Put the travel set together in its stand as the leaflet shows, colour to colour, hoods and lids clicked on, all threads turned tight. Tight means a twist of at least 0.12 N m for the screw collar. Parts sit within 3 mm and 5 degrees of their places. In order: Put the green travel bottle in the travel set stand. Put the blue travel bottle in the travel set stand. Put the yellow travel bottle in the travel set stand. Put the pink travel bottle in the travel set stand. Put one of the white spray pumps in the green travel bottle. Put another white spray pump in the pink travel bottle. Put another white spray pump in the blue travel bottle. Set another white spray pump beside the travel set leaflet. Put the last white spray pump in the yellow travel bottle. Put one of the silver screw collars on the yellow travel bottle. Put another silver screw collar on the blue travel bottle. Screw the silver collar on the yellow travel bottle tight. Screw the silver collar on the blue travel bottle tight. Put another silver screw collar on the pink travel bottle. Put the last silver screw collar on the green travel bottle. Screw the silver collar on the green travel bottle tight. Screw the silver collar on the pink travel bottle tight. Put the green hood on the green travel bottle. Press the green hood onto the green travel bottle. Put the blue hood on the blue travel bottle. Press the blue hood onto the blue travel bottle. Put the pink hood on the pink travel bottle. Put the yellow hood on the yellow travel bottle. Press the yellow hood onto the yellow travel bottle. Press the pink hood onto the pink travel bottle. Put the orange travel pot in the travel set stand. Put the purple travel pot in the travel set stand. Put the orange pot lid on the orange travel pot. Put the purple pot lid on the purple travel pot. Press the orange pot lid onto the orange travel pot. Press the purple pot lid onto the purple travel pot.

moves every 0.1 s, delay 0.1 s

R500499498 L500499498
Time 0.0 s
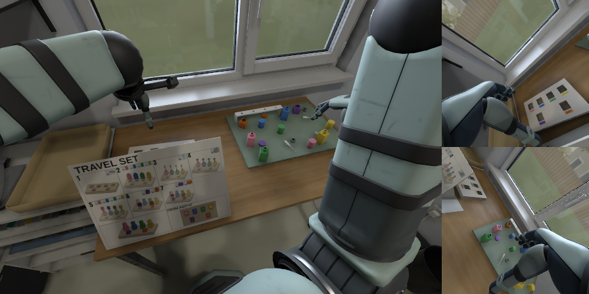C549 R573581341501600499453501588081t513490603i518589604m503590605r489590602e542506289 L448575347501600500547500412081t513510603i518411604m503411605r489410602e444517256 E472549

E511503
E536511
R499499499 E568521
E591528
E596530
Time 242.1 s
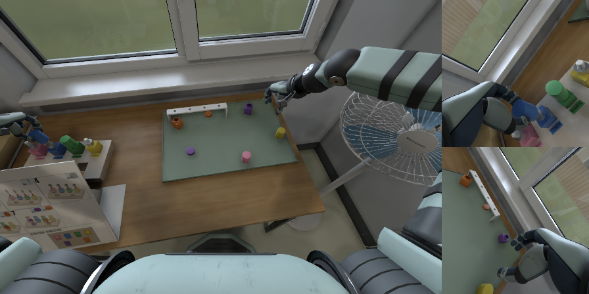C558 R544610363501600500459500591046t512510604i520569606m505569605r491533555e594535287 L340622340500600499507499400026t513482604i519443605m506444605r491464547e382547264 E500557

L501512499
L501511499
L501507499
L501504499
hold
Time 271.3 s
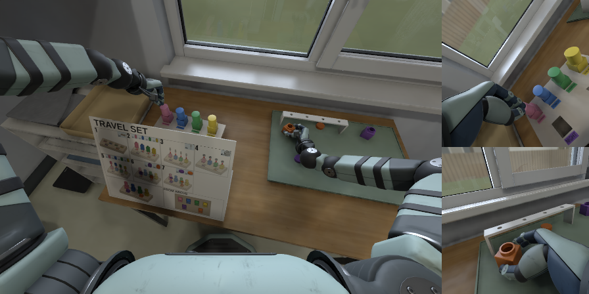C558 R572650367451552570582500557033t513515604i520560605m506560605r492534554e611580281 L444610369499600500471500404000t513465603i520458605m505459605r491465550e418524287 E500557

Rt500498500m500502500r500500501
Rt500498500i500502500
Rt500495500i500506500m500507500
Rt500496500i500508500m500507500
Rt500498500i500506500
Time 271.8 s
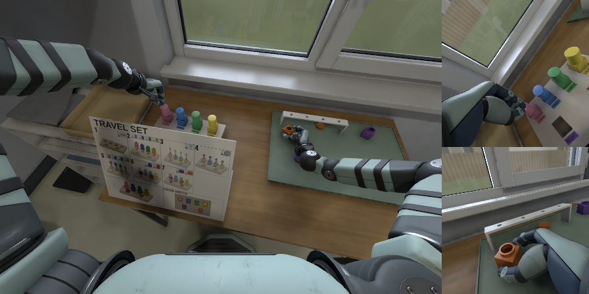C558 R571651365451552570582501557043t513510605i520564606m506565606r492534556e611580281 L444610369499600500471499404000t513465603i520458605m505459605r491465550e418524287 E500557

Rt500501500
hold
R499492498
R499479498
R499466499497498498500t500498500i500502500m500502500
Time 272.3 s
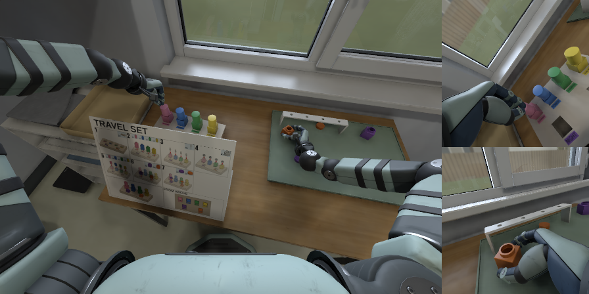C558 R571649365451552570582501557047t513510605i520569606m506569606r492534556e612578279 L444610369499600500471499404000t513465603i520458605m505459605r491465550e418524287 E500557

R498459500492495493500
R498458501487492489500
R498460501483490485500e499464500
R499463501481489483500e491461508
R499466501481489483500
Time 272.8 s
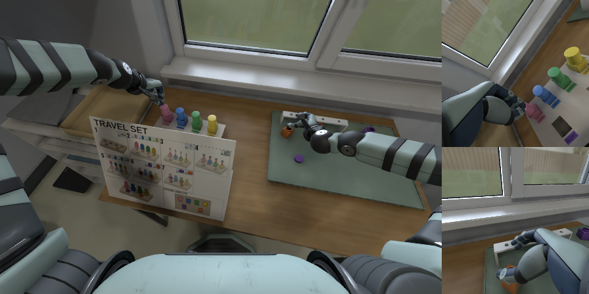C557 R570631366453569556576499565050t513508605i520570606m506571606r492534556e615565275 L444610369499600500471500404000t513465603i520458605m505459605r491465550e418524287 E500557

R500472500483491485500
R501483499489495491500
hold
hold
hold
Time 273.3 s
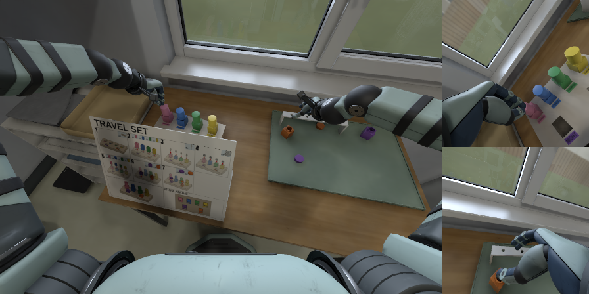C558 R571620365463587532567500575050t513508605i520571606m506571606r492534556e611553279 L444610369499600500471500404000t513465603i520458605m505459605r491465550e418524287 E500557

hold
hold
B500496498
B499487493
B497473486
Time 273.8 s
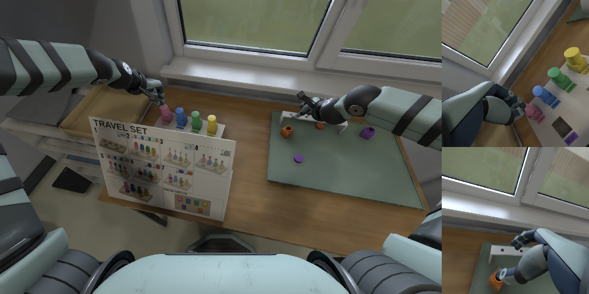C558 R571620365464587532567500575050t513508605i520571606m506571606r492534556e612553279 L445611369500600500471500404000t513465603i520458605m505459605r491465550e419524287 E500557

B495460478
B494450473
B493444469
B492441468
B492442468
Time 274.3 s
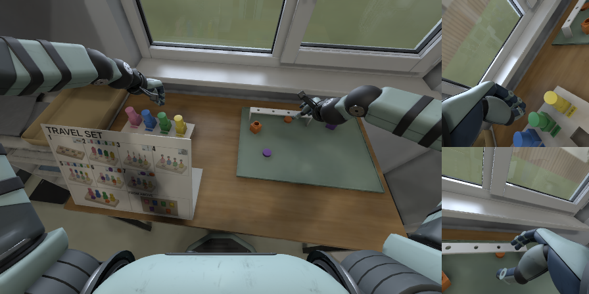C558 R571621365463587532567501575050t513508605i520571606m506571606r492534556e610553279 L444610369499600500471499404000t513465603i520458605m505459605r491465550e417524287 E500557

B493447471
B495455475
B496466481
B498478488
hold
